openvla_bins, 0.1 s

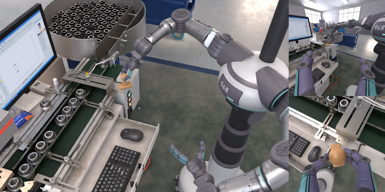R -90 -88 1234, -49 70 52, -24 -68 69, 24, tips 0 -18 96, 8 17 97, -8 18 97. L 133 157 842, -24 -63 74, 97 -12 21, 83, tips 0 50 96, 8 -49 97, -8 -49 97. Camera 1743, -1 -71 -71

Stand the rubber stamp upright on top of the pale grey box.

127 115 142 128 130 130 27 128 128 128 128 128 128 128 128 128 128 128 128 128 128 128 255 128 128 128 128 128 128 128 128 128
